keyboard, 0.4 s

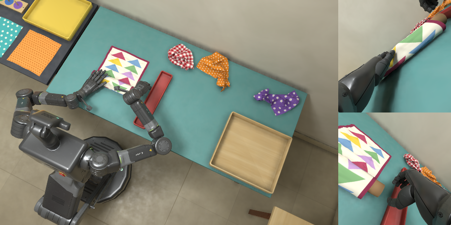R -155 1545 577, 0 100 0, 40 0 92, 44, tips 15 18 125, 21 78 126, 4 76 126, -13 76 121, -28 80 109. L -427 1640 650, 31 86 41, -52 51 -68, 30, tips 56 -104 75, 27 -144 97, 4 -153 102, -18 -145 98, -40 -123 85. Base. Camera 1626, 1 96 28, 100 -1 0

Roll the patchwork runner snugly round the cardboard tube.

R> d2 f13 x14 thumb 0 1 0 index 0 -8 0 middle 0 -6 0 ring 0 -3 0 little 0 -7 0 L> x1
